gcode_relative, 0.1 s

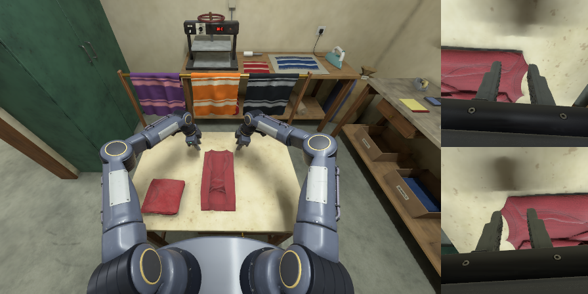R 653 -99 893, 9 23 -97, -100 2 -9, 30. L 654 123 891, 8 -24 -97, 100 -1 8, 33. Base. Head 0 50. Camera 52 0 1599, 64 0 -77, 0 -100 0

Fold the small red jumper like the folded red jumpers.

T1 G91 G1 X2.2 Y4.3 Z-5.9 A-0.2 B1.3 C0.0 S33.5
T2 G91 G1 X2.8 Y-4.4 Z-6.1 A0.2 B1.3 C0.0 S32.8
